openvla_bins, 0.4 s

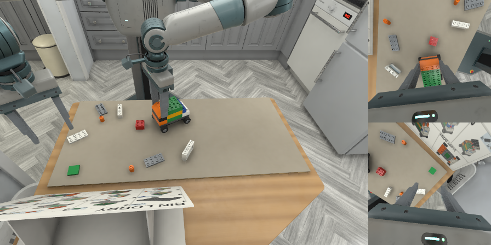R -360 24 544, -5 67 74, -79 43 -44, 76. L -87 -53 710, -5 67 74, -50 -66 56, 62. Base. Camera 594, 5 -67 -74

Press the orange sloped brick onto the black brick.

128 128 128 128 128 128 152 128 128 128 127 128 128 156 128 128 128
